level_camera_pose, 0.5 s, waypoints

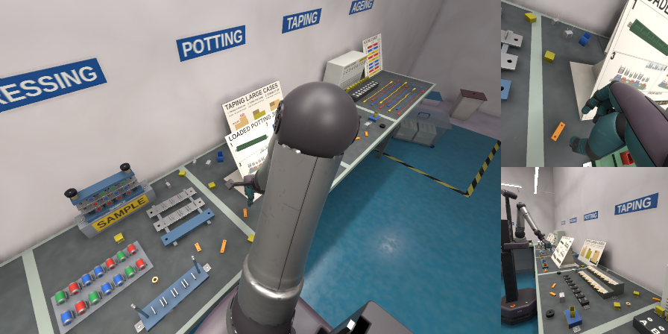R -9 660 516, -10 99 -5, -20 3 98, 25, tips 15 19 125, 15 74 126, 6 43 74, -10 41 66, -21 39 59. Base. Head -45 44. Camera 759, 0 70 72, 100 0 0
R498665379490599495480503598025t500500500i500500500m500500500r500500500l500500500 B500500500 E500500

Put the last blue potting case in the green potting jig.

R479665383483599501513502599025r500500499
